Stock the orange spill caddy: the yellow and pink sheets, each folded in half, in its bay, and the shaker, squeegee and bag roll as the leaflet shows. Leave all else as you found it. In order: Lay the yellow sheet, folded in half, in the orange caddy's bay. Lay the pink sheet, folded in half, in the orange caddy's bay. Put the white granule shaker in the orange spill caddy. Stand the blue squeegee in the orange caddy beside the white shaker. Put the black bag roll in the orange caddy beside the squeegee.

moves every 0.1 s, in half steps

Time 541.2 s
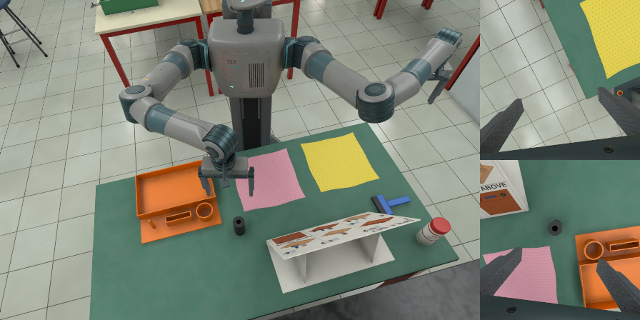C555 R480712366500600500400500506128e413656417 L659717464500600500400500506128e593661413

R497498503 L497498503
L497496503500498500500
L492488509501492499500
L482476519503480497500
L470462530505466494500e478494494
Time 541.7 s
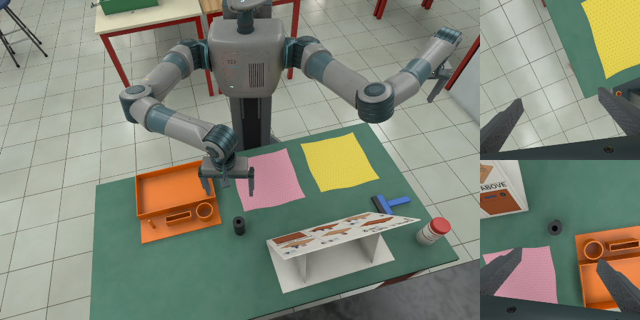C555 R480712366500600500400500506128e413656417 L658715465501600501400501501128e592661413

L457448542508450494500e473486494
L446438548508438491500e467482494
L432430554507426490500e462478495
L422430556505418488500e457478494
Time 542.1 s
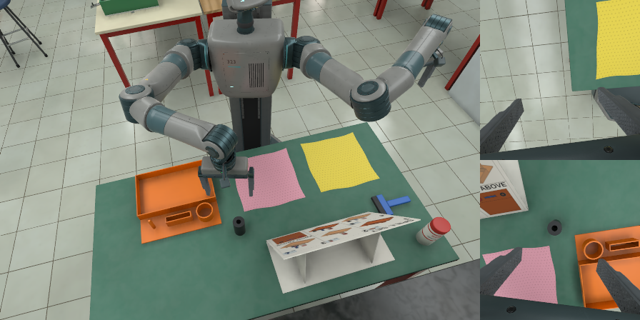C555 R479712366500600500400500506128e413656417 L649705473505600506406506466128e587658412

L412430555502412489500e454476494
L406436553499412489500e454478494
L403446547497414489500e453480495
L407456540495420490500e456484495
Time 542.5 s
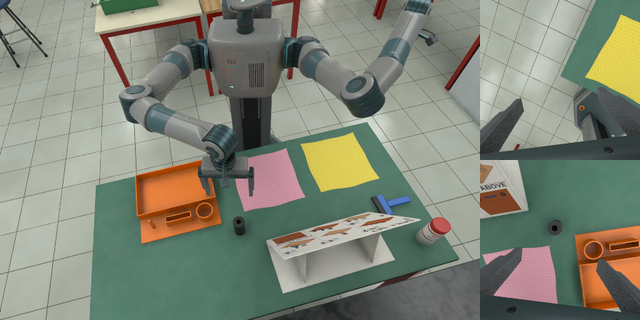C555 R479711366500600500400500506128e413656417 L635695481508599509432512427128e580652412

L417466532494428492500e459486495
L429474525494440495500e466490496
L444482520496454496500e471496496
L461490513496470499500e479498497
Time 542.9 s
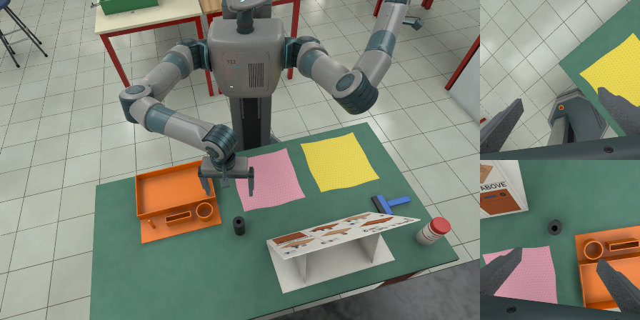C555 R479711366500600500400500506128e413656417 L620689486510599509472512405128e574649412

L479494508497484500500e487502496
Le493504496
hold
hold
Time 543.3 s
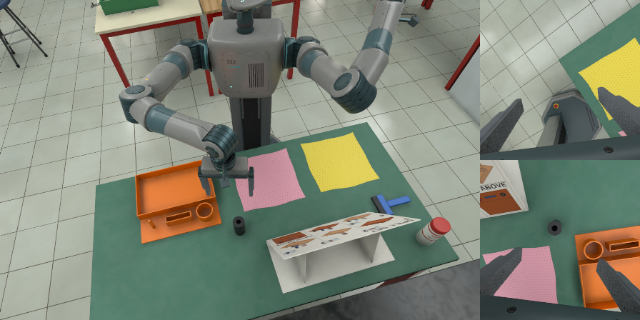C555 R479711366500600500400500506128e413656417 L618689487510599508479510403128e573648412

hold
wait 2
L496498504
hold
L497496506
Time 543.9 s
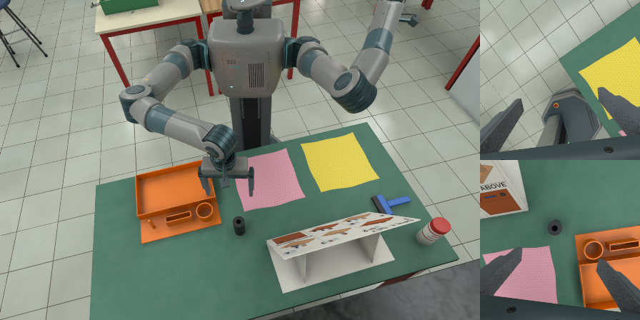C555 R479712366500600500400500506128e413656417 L618689487510599509479510403128e573648412

hold
hold
hold
hold
L496498504503498500500
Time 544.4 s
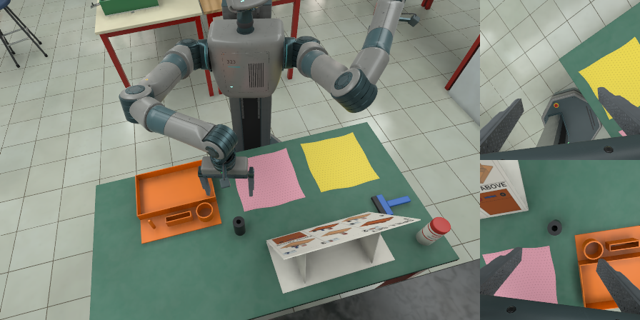C555 R479712366500600500400500506128e413656417 L618688487510599509479510403128e573647412

L492496512506496503500
L487492520510496504500e511530491
L479488529515494508500e521536492
L471482538520490510500e534548493
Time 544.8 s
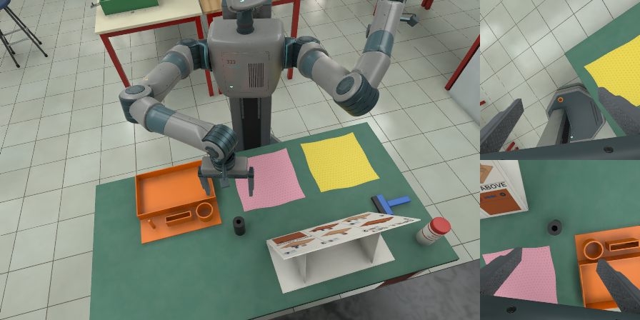C555 R479711366500600500400500506128e413656417 L615687491506599516481517403128e575651411

L462476544525486514500e541558491
L451468548529482516500e549568493
L441460547532478518500e556578495
L430450542535474521500e565586500
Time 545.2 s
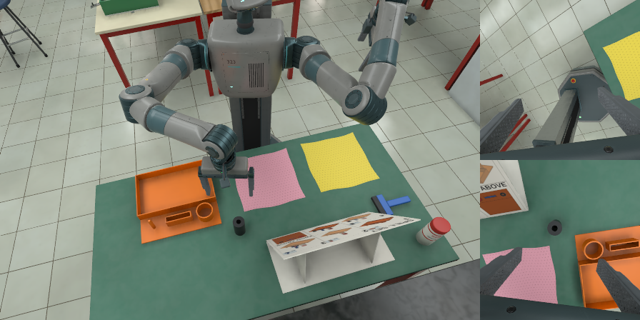C555 R479712366500600500400500506128e413656417 L607681498494594533490532406128e584661410

L421444533539468522500e573596507
L410436518539462522500e577602511
L401434499541454521500e582606520
L391434477538446518500e588602528
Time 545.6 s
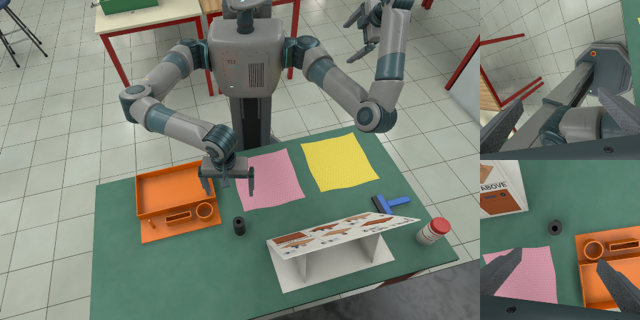C555 R480711366500600500400500506128e413656417 L591670500473582551506554416128e597676412

L383442456535432513500e587586538
L382454436531418504500e587566547
L386468420527404495500
L401488410525402485500e589532560
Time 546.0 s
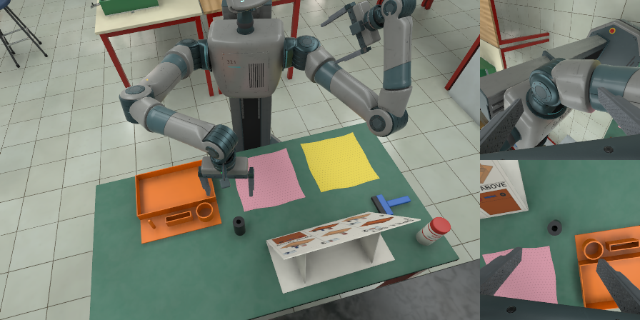C555 R479712366500600500400500506128e413656417 L571663489449573546543568440128e612688420

L425508413523410475500e595528568
L449532419525422469500e596534576
L468556428531430463500e593536585
L479576437538436461500e588544591
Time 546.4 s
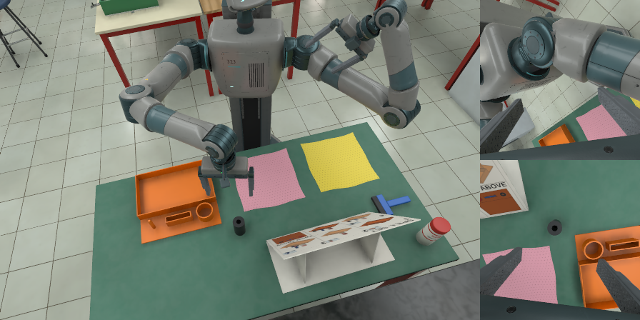C555 R479712366500600500400500506128e413656417 L563668476445576534572564475128e629693433

L488590448542440460500e582548594
L497600459542444460500e577544597
L506604470541448458500e568528597
L515604481538452459500e562520595
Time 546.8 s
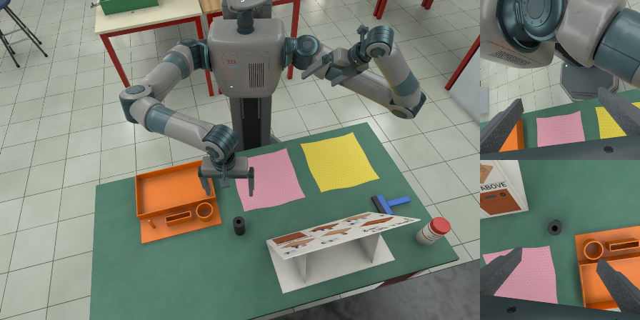C555 R480711366500600500400500506128e413656417 L562687466453580538588541522128e642700449

L521600492536458460500e554510590
L526594502532462462500e546504583
L527586509529468465500e540500575
L529578516527472468500e531496566
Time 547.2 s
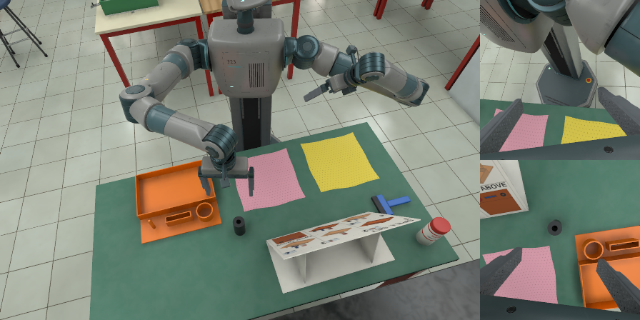C555 R479712366500600500400500506128e413656417 L567704466462580546587513548128e651701465

L528568520524476471500e527490560
L526556521520480475500e521488551
L522544520516484477500e516488536
L516532518513488482500e511492526
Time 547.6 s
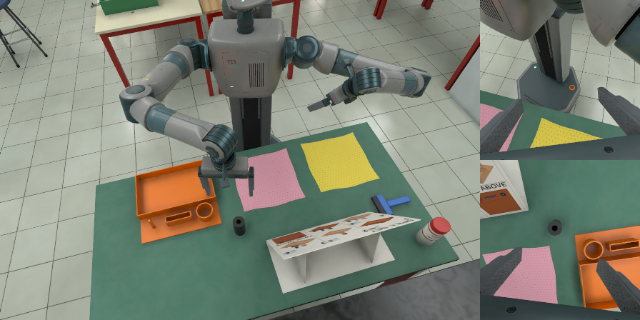C555 R480711366500600500400500506128e413656417 L571713469468579552581495558128e656699475

L512522514508492488500
L506512508504496493500
hold
hold
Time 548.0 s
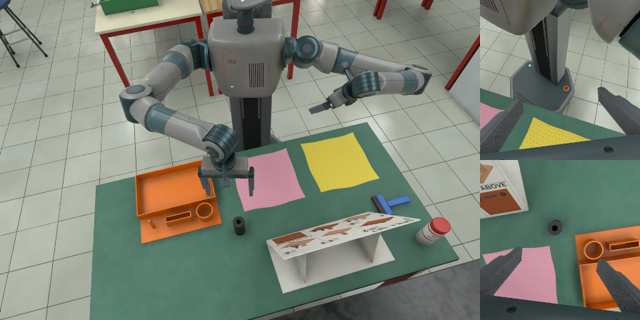C555 R480711366500600500400500506128e413656417 L573717471471579554579488560128e657698477

hold
B499500502
B492502513
L499498504 B480506530
